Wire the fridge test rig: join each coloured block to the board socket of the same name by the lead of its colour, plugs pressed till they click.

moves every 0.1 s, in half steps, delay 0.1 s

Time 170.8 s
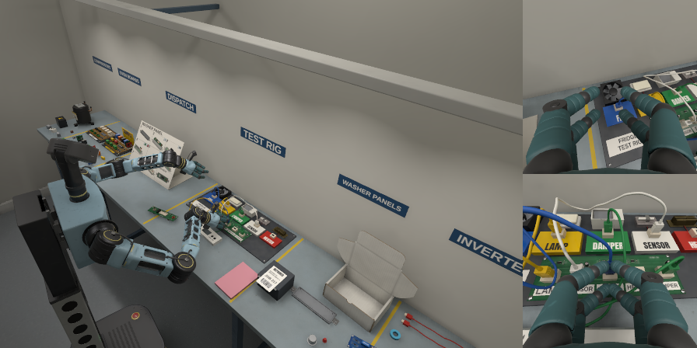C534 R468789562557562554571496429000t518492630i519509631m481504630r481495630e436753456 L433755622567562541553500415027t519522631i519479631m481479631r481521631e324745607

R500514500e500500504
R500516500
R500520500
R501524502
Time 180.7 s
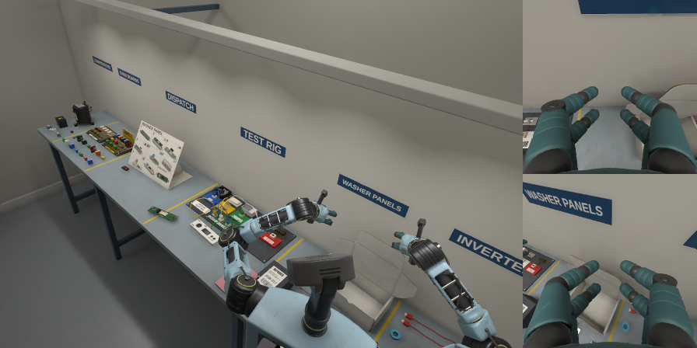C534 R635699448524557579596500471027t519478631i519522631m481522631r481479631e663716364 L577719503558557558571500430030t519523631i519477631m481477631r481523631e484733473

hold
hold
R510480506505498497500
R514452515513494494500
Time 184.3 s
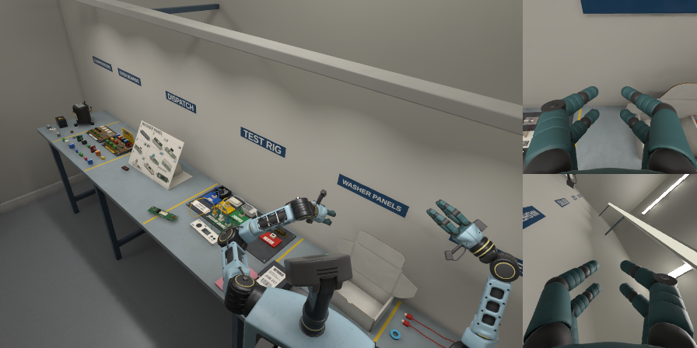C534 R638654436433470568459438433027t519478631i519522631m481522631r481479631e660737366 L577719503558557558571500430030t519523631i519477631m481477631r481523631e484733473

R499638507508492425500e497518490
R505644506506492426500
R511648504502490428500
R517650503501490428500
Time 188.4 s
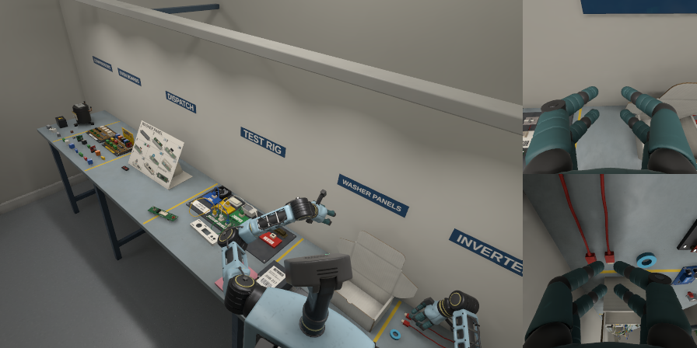C534 R665787433466589532431500427010t519486629i519512628m481512628r481489628e656755346 L577719503558557558571500430030t519523631i519477631m481477631r481523631e484733473

R489540510517500516500
R487536509512500512500
R487528509509500509500
R488520508507500505500
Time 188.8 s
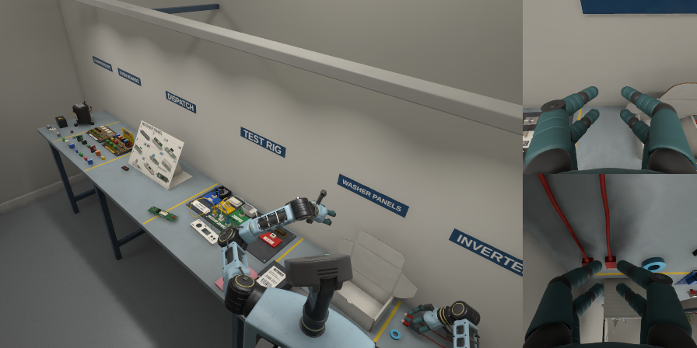C534 R664794435457581540432500427019t519482631i519517631m481517631r481483631e653759345 L577719503558557558571500430030t519523631i519477631m481477631r481523631e484733473

R493512504504500505500
hold
R497502499
R497500499t500505500i500495500m500495500r500505500
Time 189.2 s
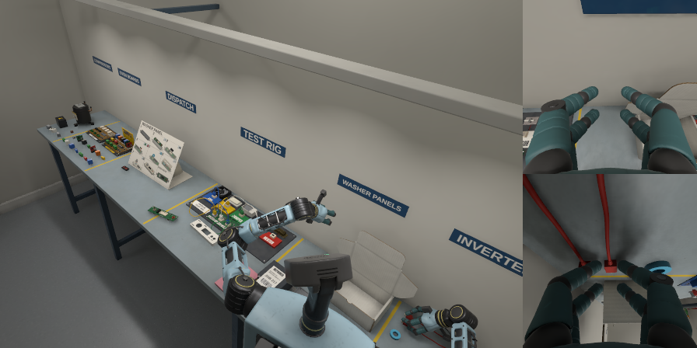C534 R662797436455579542432500427020t519482631i519518631m481518631r481482631e652760345 L577719503558557558571500430030t519523631i519477631m481477631r481523631e484733473

hold
Rt500505500i500495500m500495500r500505500
Rt500505500i500495500m500495500r500505500
Rt500505500i500494500m500495500r500505500
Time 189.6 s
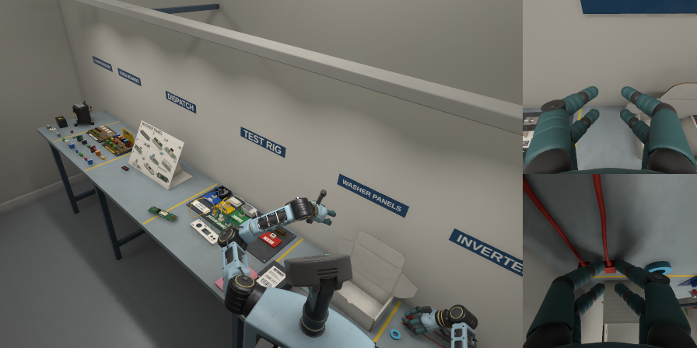C534 R662797436455579542432500427012t519486631i519514631m481514631r481486631e652761345 L577719503558557558571500430030t519523631i519477631m481477631r481523631e484733473

Rt500505500m500495500r500505500
Rt500505500i500494500m500495500r500505500
Rt500505500i500494500m500495500r500505500
Rt500504498i500493497m500494497r500506497
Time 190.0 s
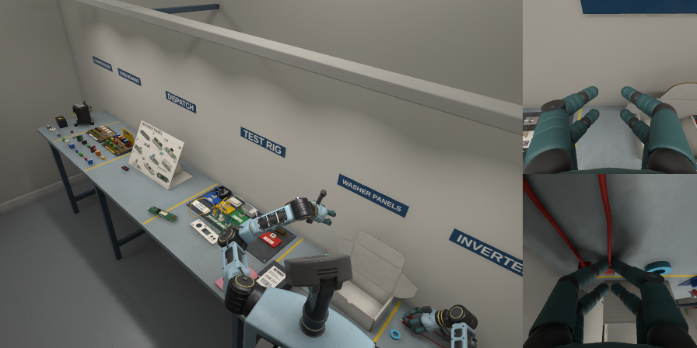C534 R662797436455579542432500427001t519492631i519509631m481509631r481491631e652761345 L577719503558557558571500430030t519523631i519477631m481477631r481523631e484733473

Rt500515493i500477488m500479489r500521489
Rt500524485i500465475m500468477r500533477
Rt500527483i500461471m500465474r500535474
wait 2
R505476491502504504500
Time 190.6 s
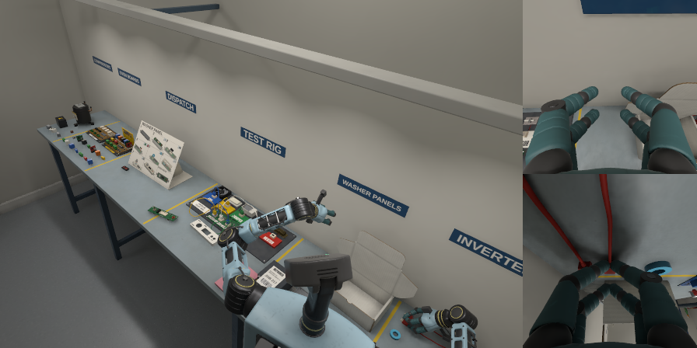C534 R662797436455579542432500427000t519492631i519508632m481505630r481495630e652761345 L577719503558557558571500430030t519523631i519477631m481477631r481523631e484733473

R511452486504508507500
R518414478504516513500
R518384473504520518500e520466472
R515362475503522521500
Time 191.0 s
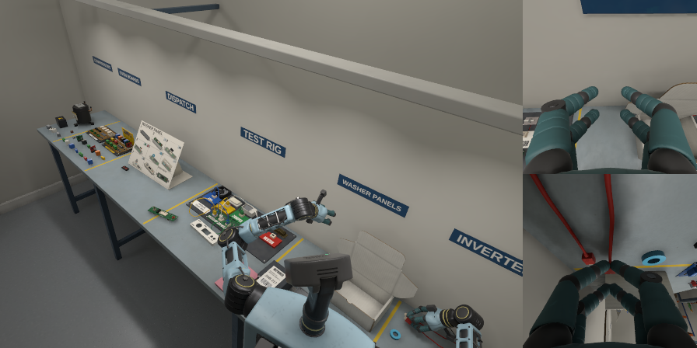C534 R664789434454576545428498430000t519492631i519509632m481505630r481495630e653759343 L577719503558557558571500430030t519523631i519477631m481477631r481523631e484733473

R506352479504522522500 L501498497
R498348487504522522500 L513494494503504496500
R490346494504520522500 L531488490507508492500
R484346499503518521500 L553480481514512487500
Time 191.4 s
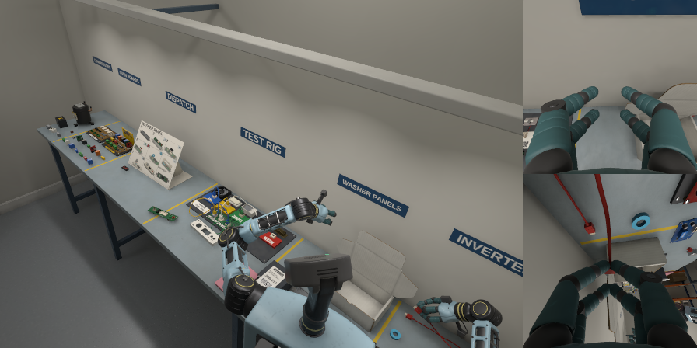C534 R665767432452570553421491439000t519492631i519509632m481505630r481495630e656753339 L578718503559557558570500429030t519523631i519477631m481477631r481523631e484733473

R479346503503516519500 L573474471518518482500
R477348507503516516500 L584470463519522480500
R474348511504514513500 L590468456520526477500
R473348513505512511500 L589470450520528477500e542512499
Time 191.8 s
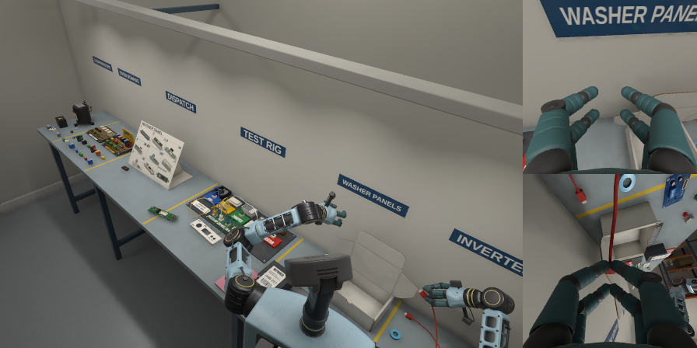C534 R663744432451565558417484447000t519492631i519509632m481505630r481495630e659748342 L589714499568546557564500423030t519523631i519477631m481477631r481523631e489734473

R471348514509510509500 L586472444520530477500
R472348516513508505500 L583474437521530479500
R473350518516506501500 L578476433521532479500
R477348518521502497500 L576480427520534481500
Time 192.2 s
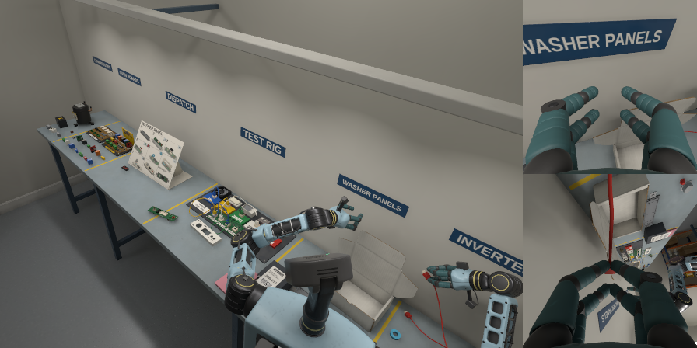C534 R659721435451560563415483451000t519492631i519509632m481505630r481495630e662741349 L603710491580533550552502414030t519523631i519477631m481477631r481523631e496736473

R484348517525498492500 L572482425520536481500
R492348515528494489500 L570490419519540484500e532512493
R496350511530494488500 L563494416519540484500
R498350505522494489500 L556502410518542487500
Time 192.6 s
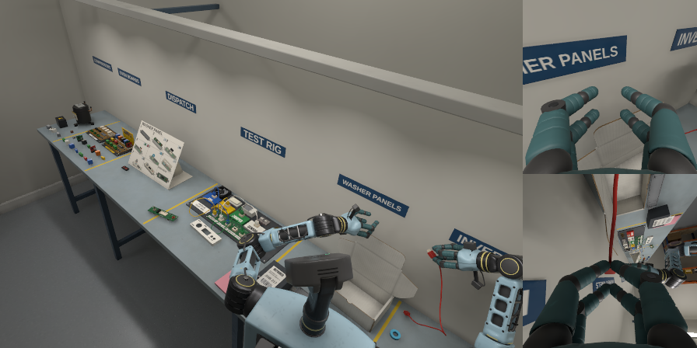C534 R658698438453554570415493448000t519492631i519509632m481505630r481495630e663732359 L615707479591521536535508407030t519523631i519477631m481477631r481523631e502739472

R497354504e488394548 L550508407517544489500
R496364500e484386537 L543516406516546492500
R493378499504500498500e482390522 L536524405515548495500
R495390498 L527532405514550497500
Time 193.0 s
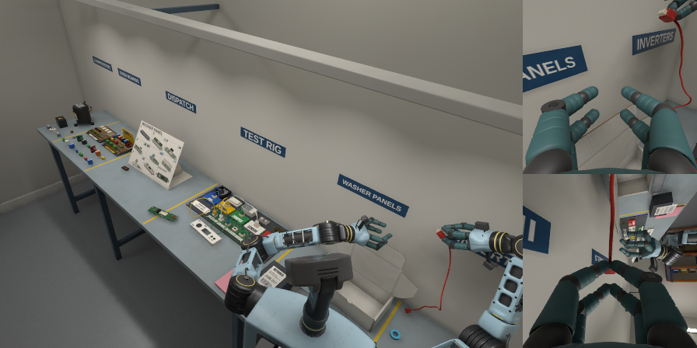C534 R658677439453551572416499446000t519492631i519509632m481505630r481495630e662716367 L623709465598513516514515402030t519523631i519477631m481477631r481523631e505741471

R495398498 L520540404515550499500
R494394496 L510548406515550504500
R487388495 L501556411512550507500
R461384488 L488564417512550512500
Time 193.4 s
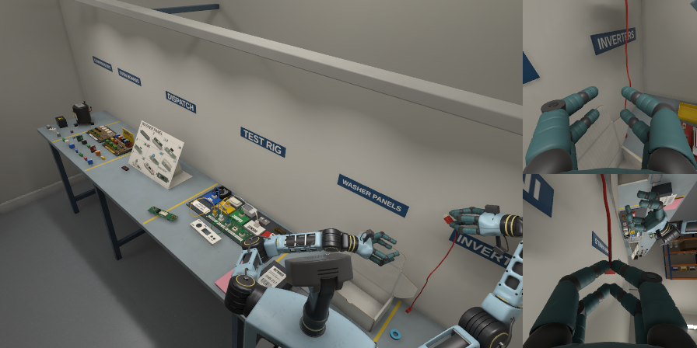C534 R658661439453550572416500446000t519492631i519509632m481505630r481495630e658701370 L627715450599513492489523403030t519523631i519477631m481477631r481523631e506741471

R433390477 L478570424512550514500
R408412467 L468576431511548517500
R395436462e492478488 L460578437510548520500
R392460462e509500478 L454582447510546524500
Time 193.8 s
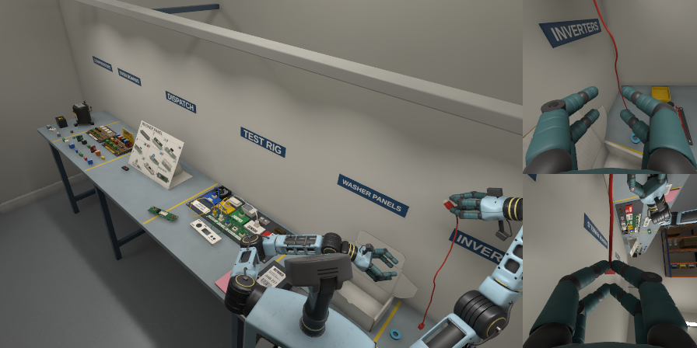C534 R649645436453551573416500446000t519492631i519509632m481505630r481495630e650686372 L624726438593521469464527411030t519523631i519477631m481477631r481523631e503740472

R390478462e518510473 L447582455509544527500
R389490461 L439582463508542530500
R387496460 L432580471506540530500
R387498460 L426580481505538533500
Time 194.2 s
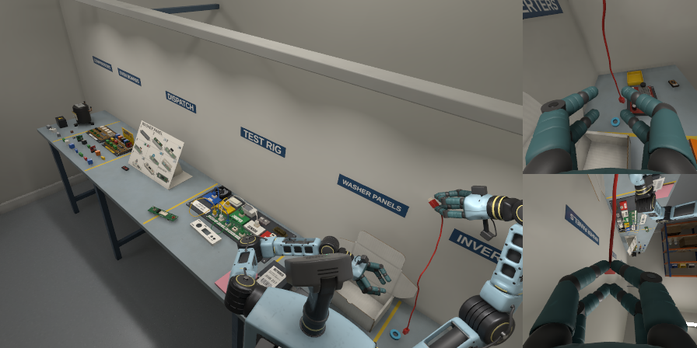C534 R633641430454550573415501447000t519493631i519509632m481505630r481495630e651686368 L617738431580535451442525422030t519523631i519477631m481477631r481523631e501741472

R387500460 L422578487506536535500
R388500461 L419576493506534535500
R389500461 L418572496505530538500
R392500462 L420570499504528536500
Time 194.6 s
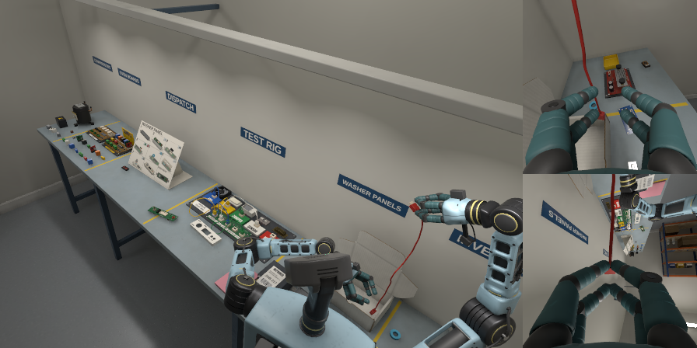C534 R616641424454550573415501447000t519493631i519509632m481505630r481495630e652687368 L605751429563548440426516435030t519523631i519477631m481477631r481523631e497743471

R400500464e491488500 L424564499504524536500e482490504
R416500470 L439554499503518530500
R438500477 L457542494502512523500
R462502485 L475526494
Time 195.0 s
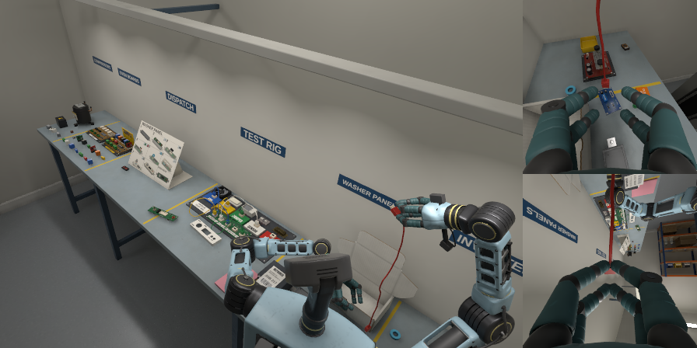C534 R602641420454550573415500447000t519493631i519509632m481505630r481495630e651685368 L594760428547559434417504444030t519523631i519477631m481477631r481523631e494743471

L488514495502504508500
hold
hold
L497500499
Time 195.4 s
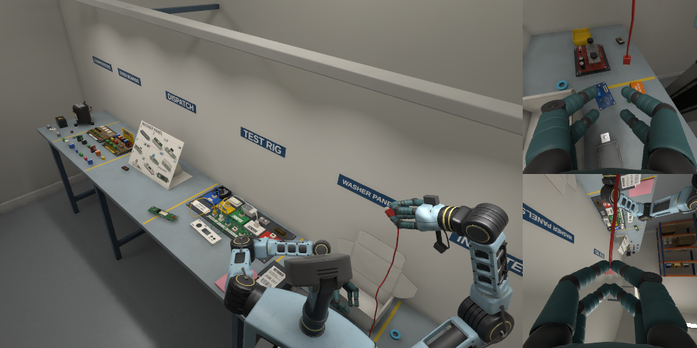C534 R598641419454550573416500446000t519493631i519509632m481505630r481495630e650684368 L592763428543561434416500446030t519523631i519477631m481477631r481523631e494743471

hold
L497500499
hold
R498498496
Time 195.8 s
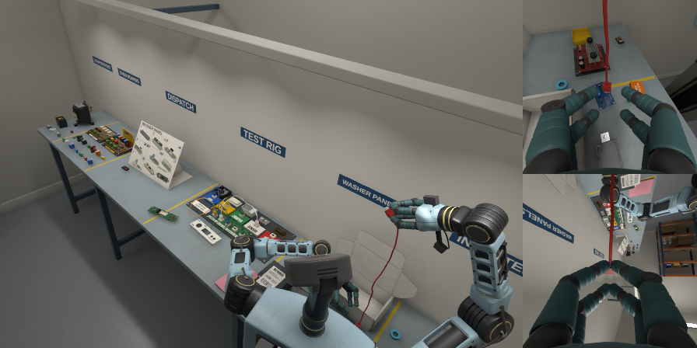C534 R598641418453550573416500446000t519493631i519509632m481505630r481495630e650684368 L592763428542562434416500446030t519523631i519477631m481477631r481523631e494742472

L497500499
hold
hold
hold
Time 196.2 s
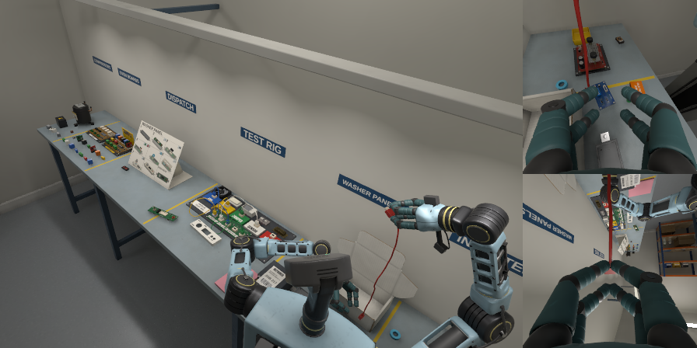C534 R598641418453550573416500446000t519493631i519509632m481505630r481495630e650684368 L592763428542562434416500446030t519523631i519477631m481477631r481523631e494743471

hold
hold
hold
hold
